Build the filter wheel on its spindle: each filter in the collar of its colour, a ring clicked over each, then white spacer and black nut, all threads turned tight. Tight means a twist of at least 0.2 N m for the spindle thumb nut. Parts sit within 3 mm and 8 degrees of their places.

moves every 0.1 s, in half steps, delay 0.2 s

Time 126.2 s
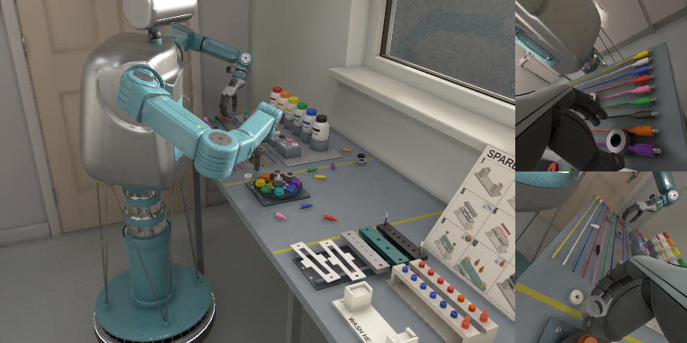C527 R507670589500600500482500598028t515524624i524566626m506568625e482622503 L479674726500600500549500587055t515488625i524418626m506418625e429603747

hold
R502502497498498499500
hold
hold
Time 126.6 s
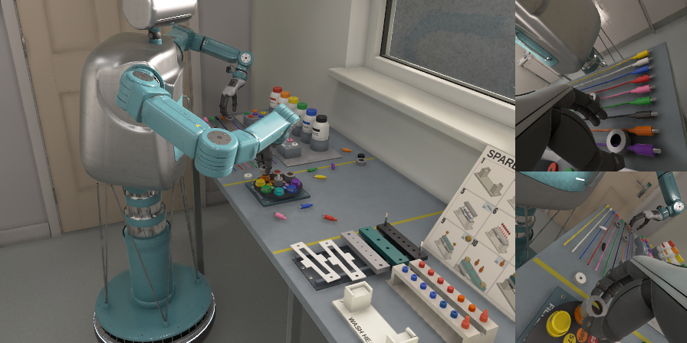C527 R513669582500600501471499596028t515524624i524566626m506568625e482621503 L479674726500600500549500587055t515488625i524418626m506418625e429603747

R500510503
R500520503
R500524503
R499520502
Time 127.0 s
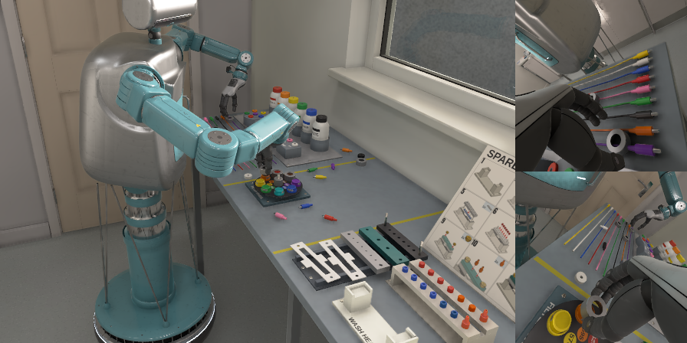C527 R513670582500600500471500596028t515524624i524566626m506568625e482622503 L479674726500600500549500587055t515488625i524418626m506418625e429603747

R499516502
R499512502
hold
R500502500
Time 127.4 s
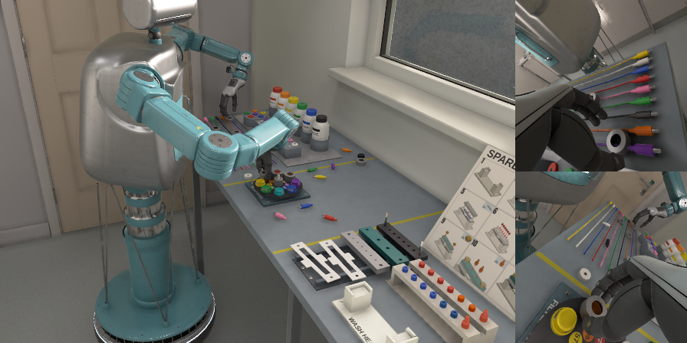C527 R513674583500600500471500596028t515524624i524566626m506568625e482624504 L479674726500600500549500587055t515488625i524418626m506418625e429603747

hold
hold
Rt500506499i499497499m500497499
Rt499500500i500500501m500499500
Rt500499500i500501500m500501500
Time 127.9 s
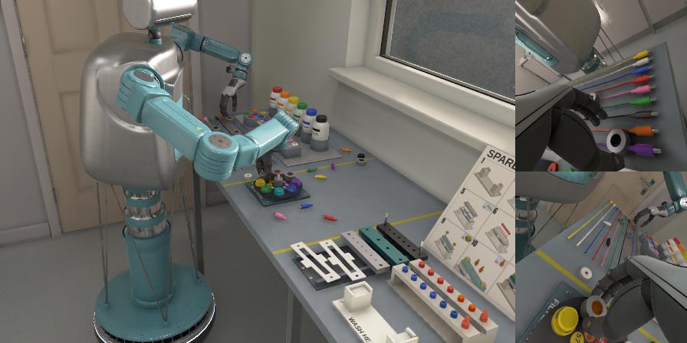C527 R513675583500600500471500596029t515523624i524566625m506568625e482624504 L479674726500600500549500587055t515488625i524418626m506418625e429603747

Rt500499500i500501500m500502500
Rt500498500i500502500m500503500
Rt500498500i500503500m500503500
Rt500494500i500508500m500506500
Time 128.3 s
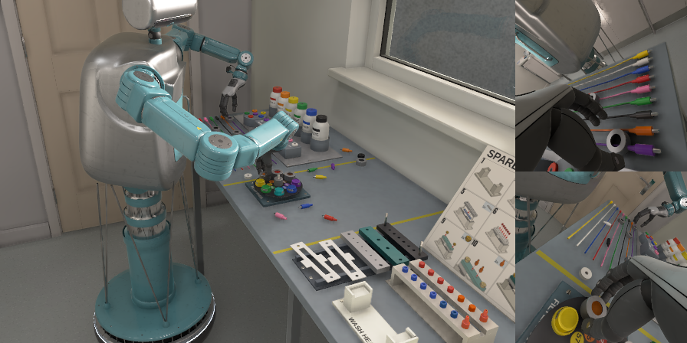C527 R513675583500600500471500596032t515521624i524568626m506569625e482624504 L479674726500600500549500587055t515488625i524418626m506418625e429603747

Rt500496500
Rt500498500m500504500
hold
R500498500
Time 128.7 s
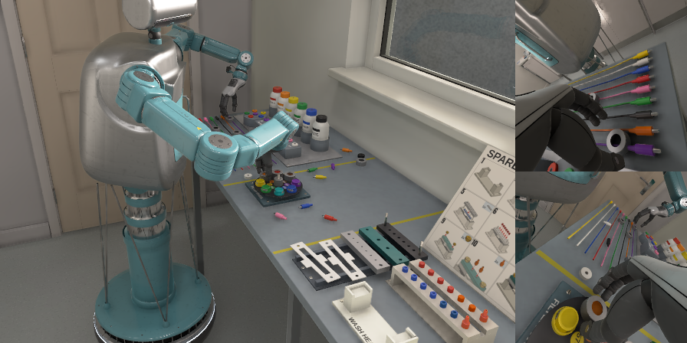C527 R513675583500600500471500596044t515517624i524576626m506575625e482624504 L479674726500600500549500587055t515488625i524418626m506418625e429603747

hold
hold
hold
R499486509t501495500i500505499m500505500
R498474523
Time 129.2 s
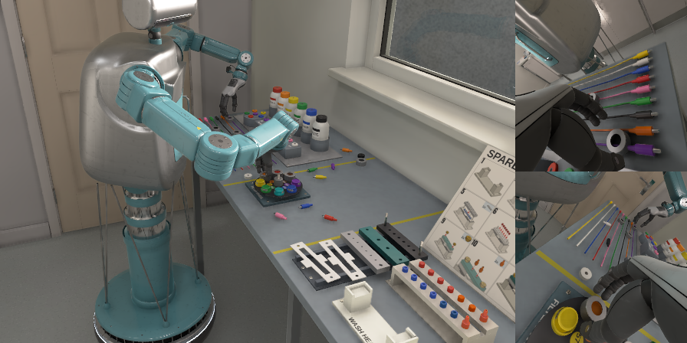C527 R513675583500600500471500596044t515517624i524576626m506576625e482624504 L479674726500600500549500587055t515488625i524418626m506418625e429603747

R497478557
R494490589t500498500m500502500e542498559
R493496605
R493498605
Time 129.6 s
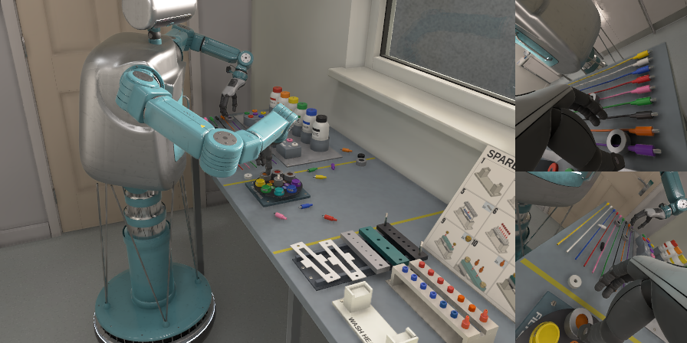C527 R513671591500600500471500596054t515512624i524581625m506581625e485623507 L479674726500600500549500587055t515488625i524418626m506418625e429603747

R492500606
R492500606
R492500606
R493500605e522496594
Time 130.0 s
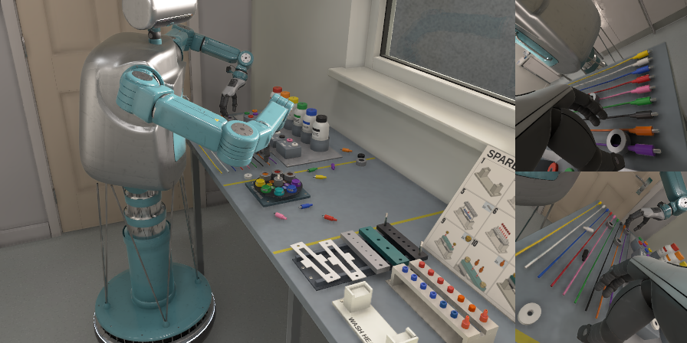C527 R512671613500600500470500596055t515512624i524581625m506582625e494624523 L479674726500600500549500587055t515488625i524418626m506418625e429603747

R493502605e516494596
R493506600e508498593
R494516579
R496524551
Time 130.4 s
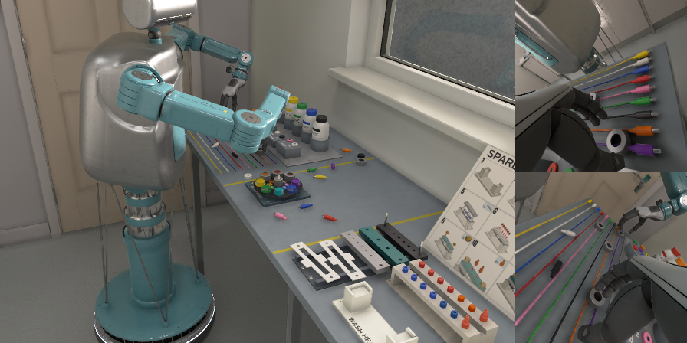C527 R511671635500600500470500596055t515512624i524581625m506582625e499624543 L479674726500600500549500587055t515488625i524418626m506418625e429603747

R498518523
hold
hold
hold
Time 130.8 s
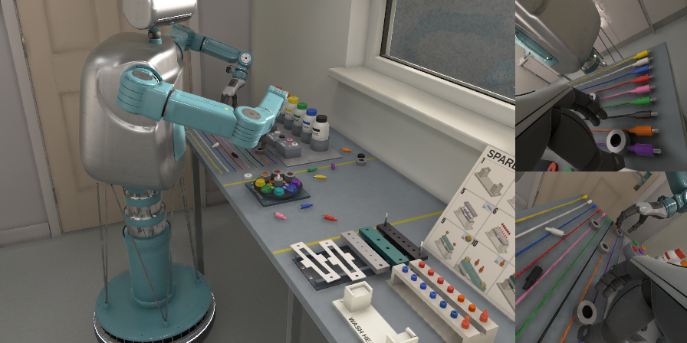C527 R510675645500600500471500596055t515512624i524581625m506582625e499626555 L479674726500600500549500587055t515488625i524418626m506418625e429603747

R501518498t500506500i500495500m500495500
R503536500
R502536501i500495500m500495500
R500522500t500504500i500496500m500495500
R500512500t500504500i500496500m500495500
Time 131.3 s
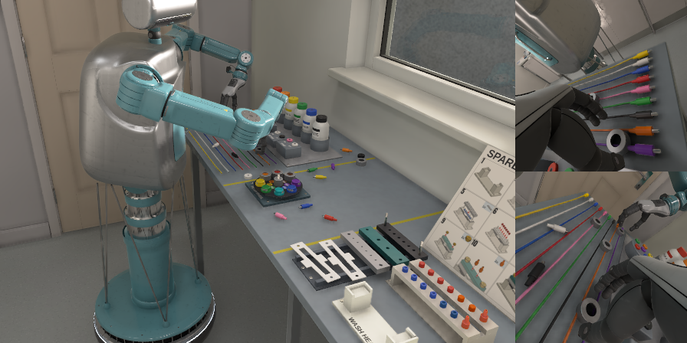C527 R510678645500600500471500596047t515516624i524578625m506578625e498628555 L479674726500600500549500587055t515488625i524418626m506418625e429603747

Rt500504500i500496500m500495500
R500500500t500504500i500496500m500495500
Rt500504500i500496500m500495500
Rt500504500i500496500m500495500
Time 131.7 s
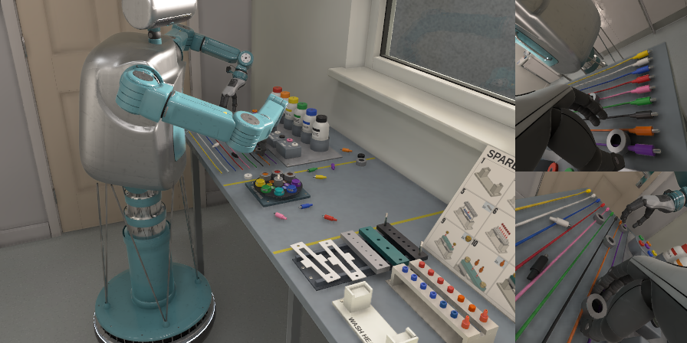C527 R510682645500600500471500596037t515520624i524573625m506572625e497629555 L479674726500600500549500587055t515488625i524418626m506418625e429603747

Rt499500500i500496501m501500500
Ri500496501
Rt500504499i499500500m500497499
Rt501510498i499499499m499495499
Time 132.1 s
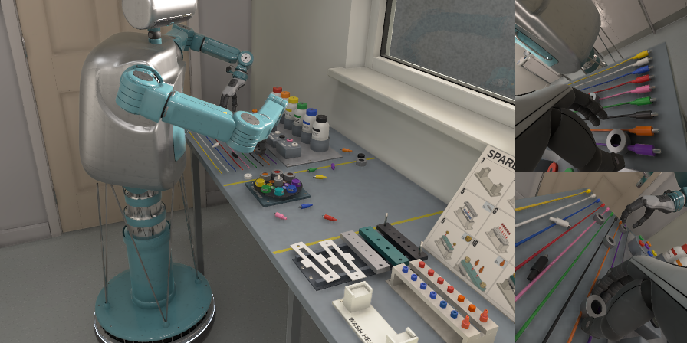C527 R510681645500600500471500596032t515522625i524569625m506569626e497629555 L479674726500600500549500587055t515488625i524418626m506418625e429603747

Rt501509499
Rt501509499i500498499
Ri500497499m500495498
hold
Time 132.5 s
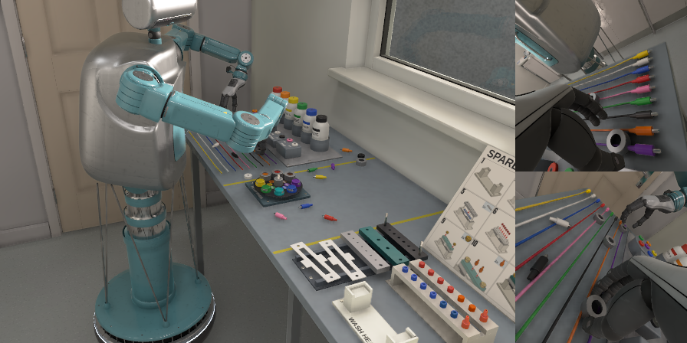C527 R510681645500600500471500596030t515524624i524569625m506569626e497629555 L479674726500600500549500587055t515488625i524418626m506418625e429603747

R501490498
R501472496500498500500t500508498
R500456476500492500500
R500448444500482500500
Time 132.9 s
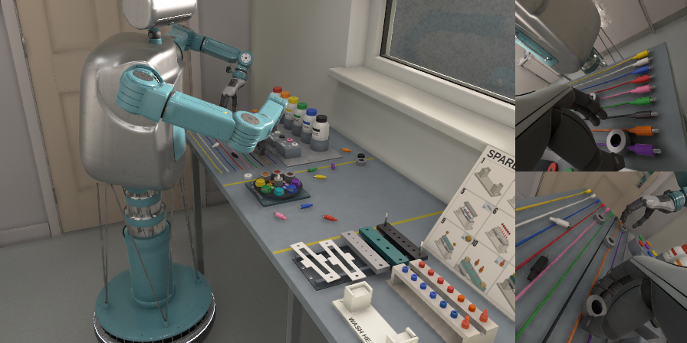C527 R510681645500600500471500596030t516524625i524568625m506568625e498629555 L479674726500600500549500587055t515488625i524418626m506418625e429603747

R501454415500474500500e508476432
R501470398499468502500t500509498i499497499e503482426
R501484393499466502500t500511498i499496499m500494498e496492426
R502492392499466502500t500512497i499495499e489496429
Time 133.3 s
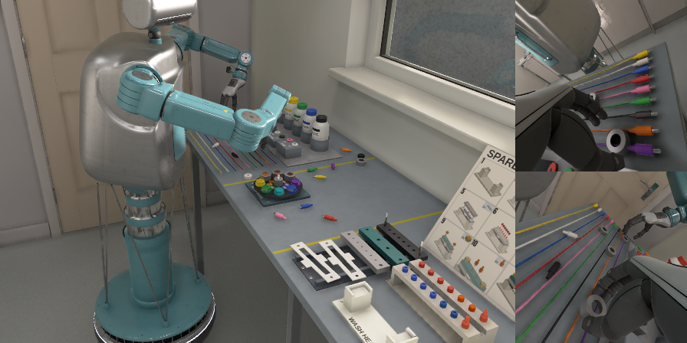C527 R510671634501600500460500592030t515524624i524568625m506568625e499625546 L479674726500600500549500587055t515488625i524418626m506418625e429603747

R501496391499466502500e485496431
R501500391499464502500e483496434
R501502391499464502500t501511498m500493498e482496439
R501500391500466500500e480494442
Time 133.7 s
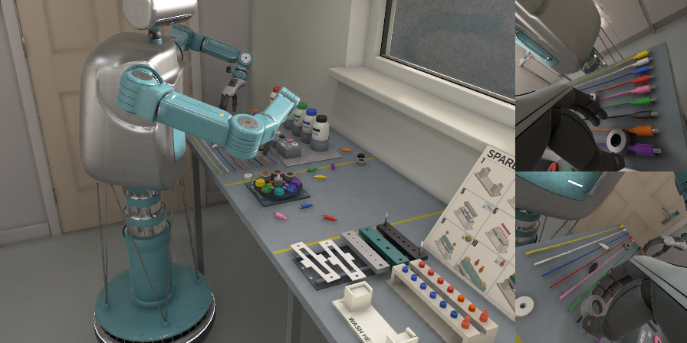C527 R510669612500600500439500580029t515524624i524568625m506568625e497623531 L479674726500600500549500587055t515488625i524418626m506418625e429603747

R501500391500466500500e479492443
R501502391499466502500e478490448
R499502404499468502500e481490457
R501504425497476500500
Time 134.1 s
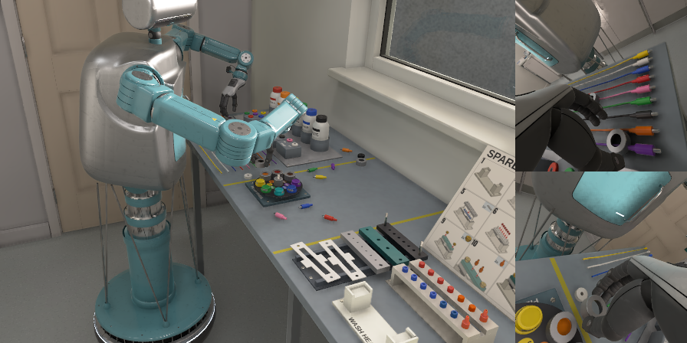C527 R510669589501600501422500562029t515524624i524568625m506568625e492622518 L479674726500600500549500587055t515488625i524418626m506418625e429603747

R500504454497484500500
R499502480t500510498i500497499m500495498
Rt500508499m500496499
R500500500500500500500
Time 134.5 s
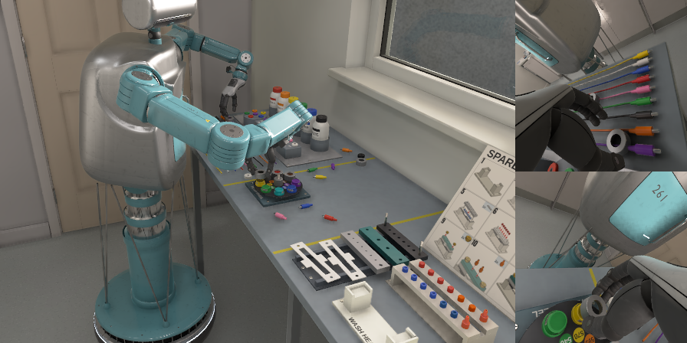C527 R510669573500600500412500547029t515524624i524568625m507568625e489621511 L479674726500600500549500587055t515488625i524418626m506418625e429603747

hold
R502502501t500508498i499498500
R502512501
R502520501
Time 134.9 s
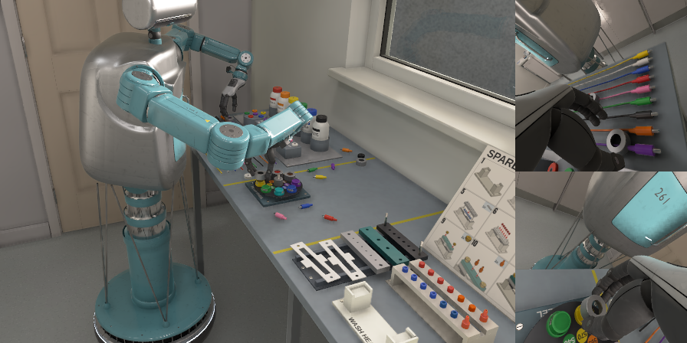C527 R510669573500600500411500546030t515524625i524568625m507569625e489620511 L479674726500600500549500587055t515488625i524418626m506418625e429603747

R502524501
R500520500
R497516500
R497510500
